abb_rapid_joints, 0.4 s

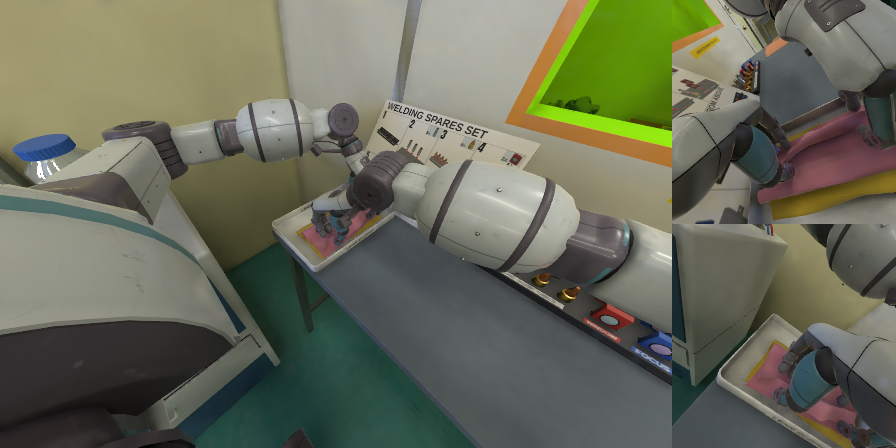R joints 117 0 -94 102 76 -51 10, 483 374 33, 1 0 -100, -6 100 0, 27, tips 21 35 153, 30 82 155, 5 82 155. L joints 83 75 -52 104 111 -71 -61, 632 390 32, 0 1 -100, -14 99 0, 26, tips 21 -35 153, 30 -81 154, 6 -81 155. Torso joints 333. Base. Head 48 45. Camera 219 60 485, 47 53 -71, 74 -67 0
T_ROB_R: MoveAbsJ [116.8,0.4,-93.9,101.8,75.8,-51.0,10.4], vmax, fine, tool0;
T_ROB_R: g_MoveTo 26.6;
T_ROB_R: Set_thumb [21.3,34.6,153.1];
T_ROB_R: Set_index [29.7,81.8,154.6];
T_ROB_R: Set_middle [5.3,81.5,154.8];
T_ROB_L: MoveAbsJ [83.0,74.5,-51.8,103.7,111.4,-71.1,-61.2], vmax, fine, tool0;
T_ROB_L: g_MoveTo 26.0;
T_ROB_L: Set_thumb [21.5,-34.8,153.4];
T_ROB_L: Set_index [29.9,-81.3,154.5];
T_ROB_L: Set_middle [5.6,-81.2,154.5];
Set_torso [333.1];
Set_base [0.0,0.0,0.0];
Set_head [48.1,45.0];

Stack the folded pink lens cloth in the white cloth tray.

T_ROB_R: MoveAbsJ [116.7,0.4,-93.9,101.7,75.7,-51.0,10.4], vmax, fine, tool0;
T_ROB_R: g_MoveTo 11.6;
T_ROB_R: Set_thumb [21.4,40.4,153.1];
T_ROB_R: Set_index [29.7,73.3,154.7];
T_ROB_R: Set_middle [5.3,71.7,154.8];
T_ROB_L: MoveAbsJ [82.9,74.5,-51.8,103.7,111.4,-71.1,-61.3], vmax, fine, tool0;
T_ROB_L: g_MoveTo 11.3;
T_ROB_L: Set_thumb [21.6,-42.6,153.4];
T_ROB_L: Set_index [29.8,-73.6,154.5];
T_ROB_L: Set_middle [5.7,-73.0,154.5];
Set_base [0.0,-0.2,0.0];
